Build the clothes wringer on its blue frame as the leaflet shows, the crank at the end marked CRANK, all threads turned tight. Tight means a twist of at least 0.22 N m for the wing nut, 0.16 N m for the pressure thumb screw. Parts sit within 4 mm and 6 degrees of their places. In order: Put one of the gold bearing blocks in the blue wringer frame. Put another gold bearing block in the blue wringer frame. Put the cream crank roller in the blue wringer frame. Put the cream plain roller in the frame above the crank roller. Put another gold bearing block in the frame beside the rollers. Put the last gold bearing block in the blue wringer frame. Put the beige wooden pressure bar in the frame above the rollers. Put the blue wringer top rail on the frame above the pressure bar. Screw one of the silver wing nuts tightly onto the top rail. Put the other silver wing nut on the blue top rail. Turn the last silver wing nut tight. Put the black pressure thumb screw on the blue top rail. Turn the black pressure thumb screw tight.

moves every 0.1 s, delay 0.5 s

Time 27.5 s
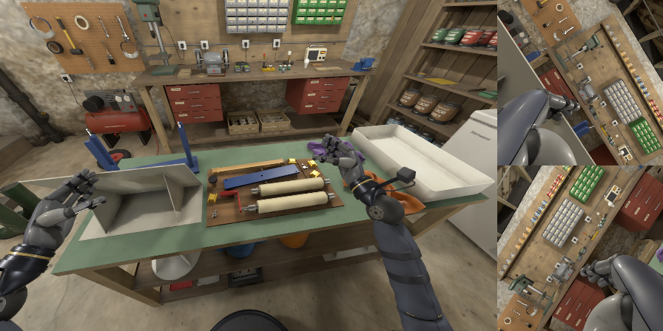C542 R558577354417484554555495583096t515488623i521606624m504606625r487607622l472604602e595629241 L409576314567483572574503432096t515512623i521394624m504394625r487393622l472396602e424631203 E496542

hold
E509500
E531500
E563500
E596500
E623500
E638500
E641501
E631501
E608500
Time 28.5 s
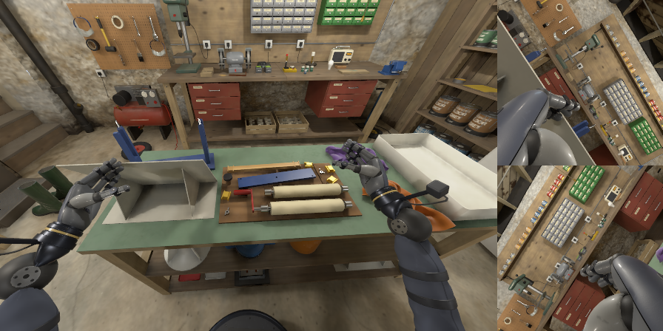C542 R583577339431484571572495569096t515488623i521606624m504606625r487607622l472604602e595629220 L430576331581483556557503418096t515512623i521394624m504394625r487393622l472396602e420631220 E508542

E576500
hold
hold
hold
hold
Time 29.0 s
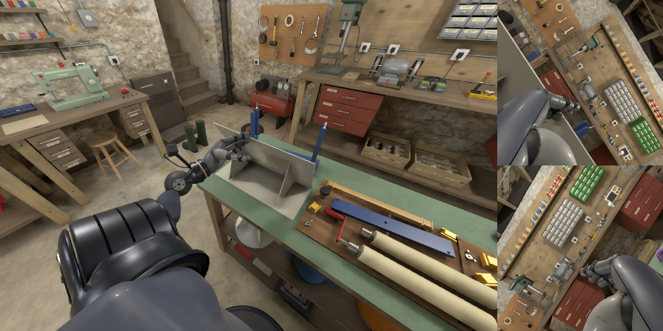C542 R635577258494484599600495506096t515488623i521606624m504606625r487607622l472604602e566629161 L514576353598483489490503401096t515512623i521394624m504394625r487393622l472396602e433631275 E549542

hold
hold
hold
E494500
E477501
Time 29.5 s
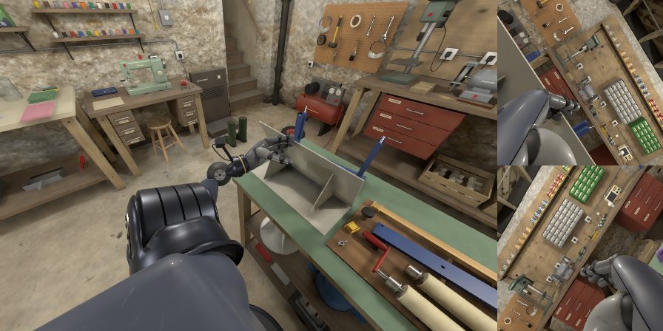C542 R638577238508484598599495491096t515488623i521606624m504606625r487607622l472604602e556629152 L532576350595483475475503403096t515512623i521394624m504394625r487393622l472396602e441631284 E557542

E450502
E418503
E389505
E365506
E349506
E343506
E346506
E358506
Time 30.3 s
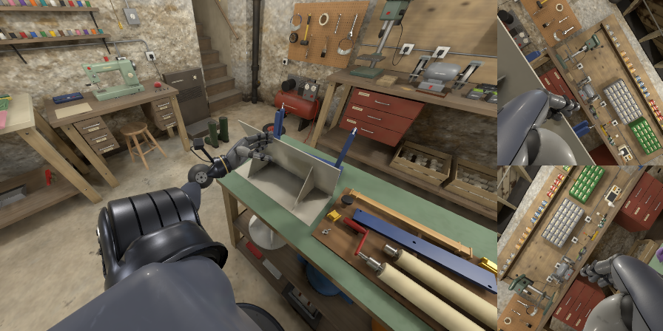C543 R632576270485484598599495514096t515488623i521606624m504606625r487607622l472604602e572629167 L503576354598483498498503400096t515512623i521394624m504394625r487393622l472396602e430631269 E544543

E379505
E408504
E442502
hold
hold
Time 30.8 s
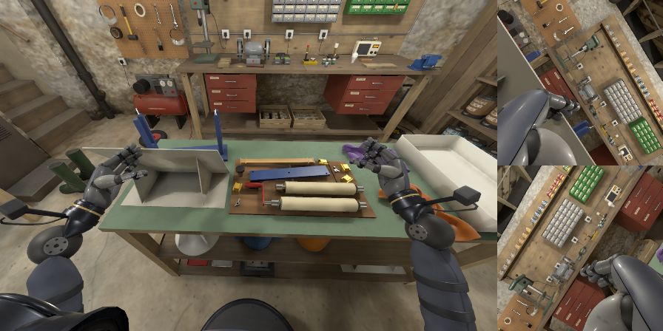C545 R562576352419484557558495581096t515488623i521606624m504606625r487607622l472604602e595628238 L412575317570483570571503430096t515512623i521394624m504394625r487393622l472396602e423630206 E498545

hold
hold
hold
hold
hold
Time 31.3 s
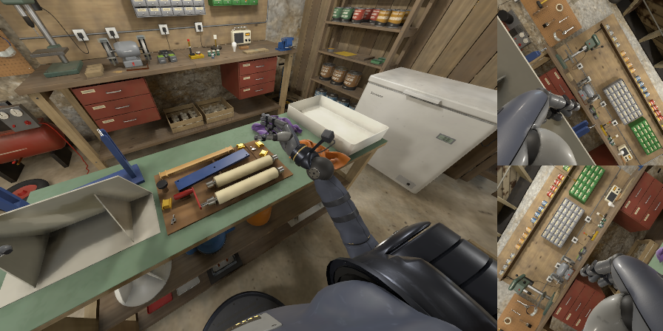C546 R509575367403484521522495598096t515488623i521606624m504606625r487607622l472604602e584628274 L385575276537483591593503463096t515512623i521394624m504394625r487393622l472396602e439630177 E475546

R500499500
R499497499499499502500
R497493498498497506500
R495488498498496509500e501498505
R495484497497495512500e502497508
R494481495495492515500e501498509
R494476494494490518500e500497511
R493472494492489521500e500496513
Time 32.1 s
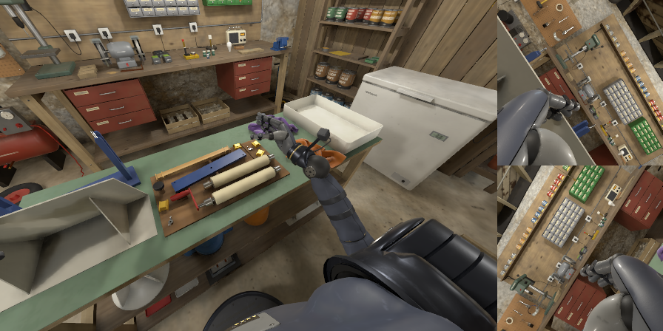C546 R508574366404481518519498598096t515488623i521606624m504606625r487607622l472604602e583628276 L385575275536483592593503464096t515512623i521394624m504394625r487393622l472396602e439630177 E474546

R494470494490487523500e501495515
R496468493489484525500e501494516
R497467494487482527500e501493518
R499467495485480529500e501492519
R501466495483478530500e501491520
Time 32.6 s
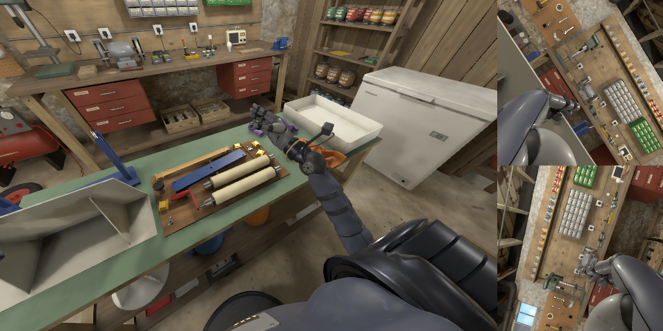C546 R505561363412454508503511599096t515488623i521606624m504606625r487607622l472604602e584627281 L385575275536483592593503464096t515512623i521394624m504394625r487393622l472396602e439630177 E474546

R502467497482475531500e502489521
R503469499480473532500e502488522
R504472503477471532500e502486522
R503474505476469532500e502485522
R502477508474468531500e502484522
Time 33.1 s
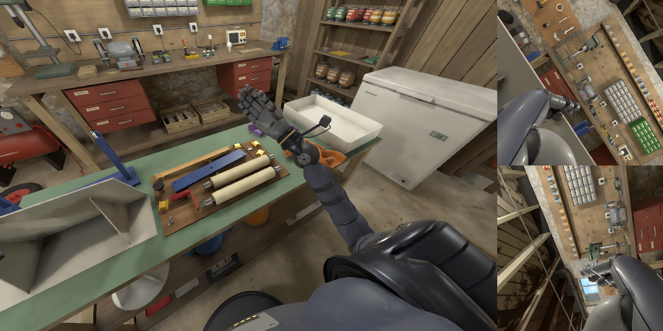C546 R505542360446416500459527587096t515488623i521606624m504606625r487607622l472604602e583623291 L385575275536483592593503464096t515512623i521394624m504394625r487393622l472396602e439630177 E474546

R501482511473467531500e502483522
R500486513472466531500e503482521
R499490516470465531500e503481520
R496494517469466531500e503480519
R494498518468467531500e503479519
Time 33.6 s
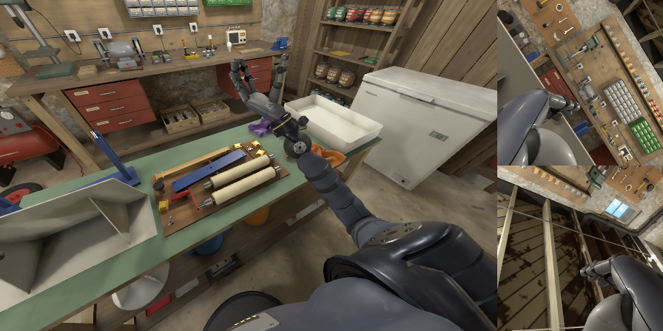C546 R508527363497403526409513538096t515488623i521606624m504606625r487607622l472604602e584616303 L385575275536483592593503464096t515512623i521394624m504394625r487393622l472396602e439630177 E474546

R493502518467468531500e504478517
R492505517467470531500e505477516
R491508516467472531500e505477515
R491511515466475531500e506477513
R492513514466478530500e506476511
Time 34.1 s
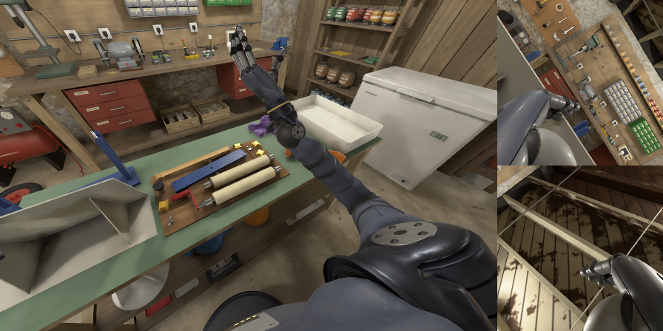C546 R508523374513439578410460484096t515488623i521606624m504606625r487607622l472604602e585605313 L385575275536483592593503464096t515512623i521394624m504394625r487393622l472396602e439630177 E474546

R494514512467481530500e507478509
R496516511467485530500e507478509
R498517510467488530500e507477508
R501517509468492529500e507478506
R504518507470495527500e507479504
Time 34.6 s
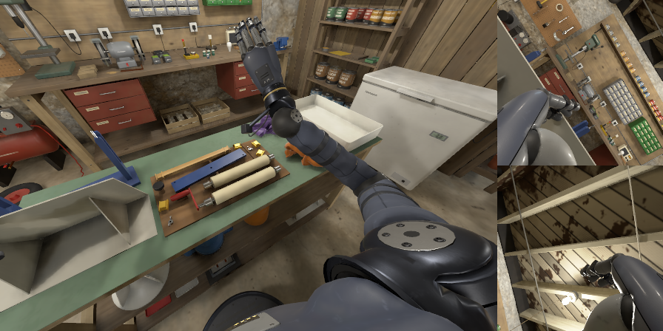C546 R502530383485498599459409492096t515488623i521606624m504606625r487607622l472604602e588593321 L385575275536483592593503464096t515512623i521394624m504394625r487393622l472396602e439630177 E474546

R506518506472498526500e507480503
R508518505473502525500e506482503
R510517505474504524500e506482502
R511517504476506522500e506484501
R513516502479507520500e505486500
